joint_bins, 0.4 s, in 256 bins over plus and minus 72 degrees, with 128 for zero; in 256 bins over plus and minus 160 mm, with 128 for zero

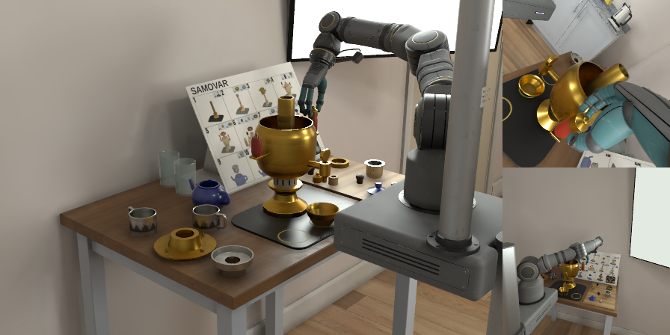R joints -120 -70 -104 55 -29 97 -100, 499 -159 235, 1 1 -100, -9 100 1, 33, tips 13 17 104, 20 63 105, 6 63 105. Torso joints 566. Base. Camera -581 1220 730, 64 -68 -35, -73 -68 -1

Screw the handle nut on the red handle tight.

126 127 128 124 127 132 124 97 128 131 128 128 127 128 128 126 128 128 128 128 128
